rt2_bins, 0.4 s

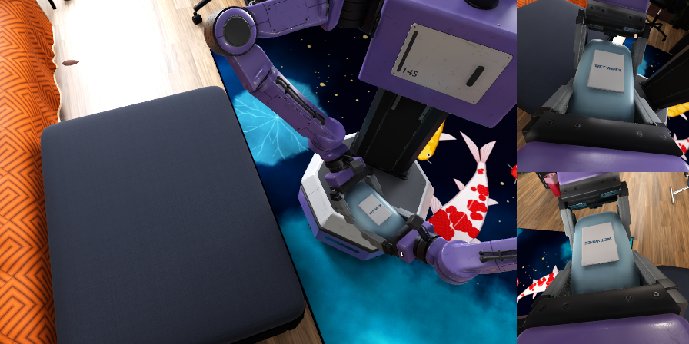R 361 -23 685, 35 74 -57, 90 -43 0, 94. L 384 25 685, -35 -74 -58, -90 43 0, 88. Camera 846 -102 1592, -44 -20 -88, -44 90 2

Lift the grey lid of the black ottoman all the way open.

0 121 113 127 128 128 128 0 128 128 128 128 128 128 44
